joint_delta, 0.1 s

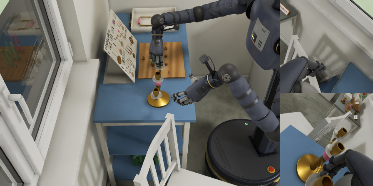R joints 47 40 -38 89 82 -81 -44, 555 -198 186, 0 -1 -100, 27 96 -1, 23, tips 16 28 124, 24 66 125, 6 66 125, -10 41 64, -21 39 58. L joints 44 47 -14 118 63 -89 102, 551 219 394, 25 -80 -55, -75 -52 42, 96, tips 15 12 123, 21 -106 124, 4 -106 125, -13 -107 122, -28 -104 102. Torso joints 769. Base. Camera 843 1122 1332, -9 -69 -72, -98 18 -6

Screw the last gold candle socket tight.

R445535512621338584825485t501511497i499495498m500493497r500500497l501501497 L500499499500499500500500 B500500500
